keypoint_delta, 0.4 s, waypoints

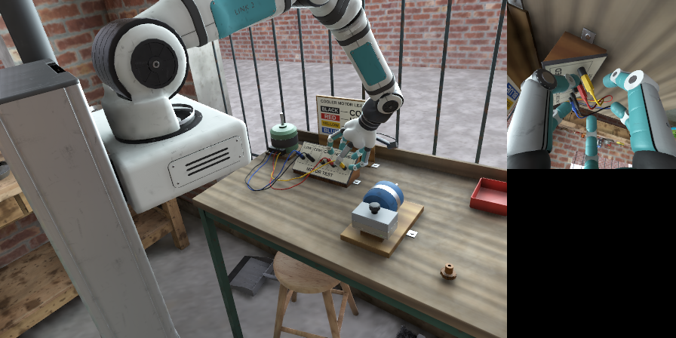R 207 546 1007, -39 84 38, -91 -27 -33, 64, tips 0 -41 147, 38 -12 147, 23 32 147, -24 32 147, -38 -13 147. Base. Camera 663, -7 48 88, 99 15 0

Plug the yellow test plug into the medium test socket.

R479437457504502501496499498t500500500i500500500m500500500r500500500l500500500 B500500500
